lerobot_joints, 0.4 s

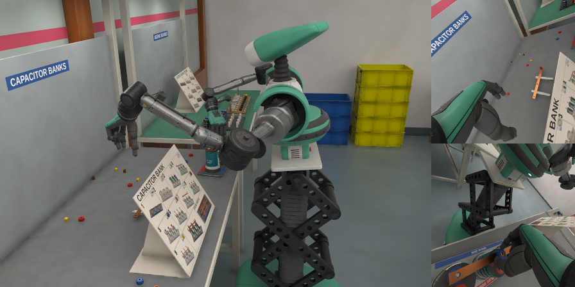R joints 108 80 -114 118 124 -77 -94, 321 -250 142, 1 0 -100, -55 83 0, 9, tips 17 30 124, 16 64 125, 6 45 69, -10 42 62, -22 40 56. L joints 74 69 -36 81 96 -89 -31, 519 418 345, 0 0 -100, -76 65 -1, 73, tips 15 -3 125, 24 -91 126, 6 -91 126, -10 -40 66, -21 -39 59. Torso joints 265. Base. Camera 58 1493 784, 15 -92 -36, -99 -15 -3
{"right_j1.pos": 107.6, "right_j2.pos": 79.7, "right_j3.pos": -114.2, "right_j4.pos": 117.7, "right_j5.pos": 123.8, "right_j6.pos": -77.2, "right_j7.pos": -94.4, "right_grip.pos": 10, "right_thumb_x.pos": 17.2, "right_thumb_y.pos": 30.0, "right_thumb_z.pos": 124.1, "right_index_x.pos": 15.8, "right_index_y.pos": 64.0, "right_index_z.pos": 125.2, "right_middle_x.pos": 6.3, "right_middle_y.pos": 44.6, "right_middle_z.pos": 69.3, "right_ring_x.pos": -9.9, "right_ring_y.pos": 42.1, "right_ring_z.pos": 61.9, "right_little_x.pos": -21.9, "right_little_y.pos": 40.4, "right_little_z.pos": 56.5, "left_j1.pos": 73.5, "left_j2.pos": 69.1, "left_j3.pos": -36.4, "left_j4.pos": 80.5, "left_j5.pos": 96.5, "left_j6.pos": -88.9, "left_j7.pos": -31.0, "left_grip.pos": 76, "left_thumb_x.pos": 14.9, "left_thumb_y.pos": -2.9, "left_thumb_z.pos": 124.7, "left_index_x.pos": 24.1, "left_index_y.pos": -90.7, "left_index_z.pos": 125.6, "left_middle_x.pos": 5.9, "left_middle_y.pos": -90.9, "left_middle_z.pos": 125.5, "left_ring_x.pos": -9.8, "left_ring_y.pos": -40.5, "left_ring_z.pos": 65.9, "left_little_x.pos": -21.1, "left_little_y.pos": -39.5, "left_little_z.pos": 58.9, "t1.pos": 264.9, "forward.pos": 0.0, "left.pos": 0.0, "turn_left.pos": 0.0}

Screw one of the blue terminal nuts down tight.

{"right_j1.pos": 107.6, "right_j2.pos": 79.7, "right_j3.pos": -114.2, "right_j4.pos": 117.7, "right_j5.pos": 123.7, "right_j6.pos": -77.2, "right_j7.pos": -94.3, "right_grip.pos": 9, "right_thumb_x.pos": 0.9, "right_thumb_y.pos": 31.5, "right_thumb_z.pos": 124.1, "right_index_x.pos": 29.3, "right_index_y.pos": 61.7, "right_index_z.pos": 125.2, "right_middle_x.pos": 6.3, "right_middle_y.pos": 44.6, "right_middle_z.pos": 68.5, "right_ring_x.pos": -9.9, "right_ring_y.pos": 42.1, "right_ring_z.pos": 61.9, "right_little_x.pos": -21.6, "right_little_y.pos": 40.4, "right_little_z.pos": 56.6, "left_j1.pos": 73.5, "left_j2.pos": 69.2, "left_j3.pos": -36.4, "left_j4.pos": 80.6, "left_j5.pos": 96.5, "left_j6.pos": -88.9, "left_j7.pos": -31.0, "left_grip.pos": 76, "left_thumb_x.pos": 15.0, "left_thumb_y.pos": -3.1, "left_thumb_z.pos": 124.7, "left_index_x.pos": 24.1, "left_index_y.pos": -90.8, "left_index_z.pos": 125.6, "left_middle_x.pos": 5.9, "left_middle_y.pos": -91.0, "left_middle_z.pos": 125.5, "left_ring_x.pos": -9.9, "left_ring_y.pos": -40.5, "left_ring_z.pos": 65.9, "left_little_x.pos": -21.6, "left_little_y.pos": -39.5, "left_little_z.pos": 58.3, "t1.pos": 264.8, "forward.pos": 0.0, "left.pos": -0.1, "turn_left.pos": 0.0}
